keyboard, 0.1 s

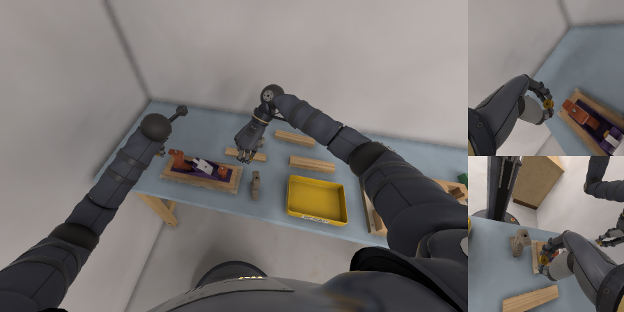R 56 555 388, 0 100 0, -69 0 -72, 17, tips 15 29 124, 24 61 126, 6 62 125, -10 40 58, -21 40 53. L -267 532 397, 0 100 0, 81 0 -58, 17, tips 14 -30 124, 24 -62 125, 6 -63 125, -9 -40 58, -21 -40 53. Base. Head -9 55. Camera 678, 0 82 58, 100 0 0

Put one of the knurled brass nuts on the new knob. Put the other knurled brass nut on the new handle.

R> a22 r1 s3 x15 L> d15 r8 w4 x15 ring -1 -1 0 little 0 -1 -1
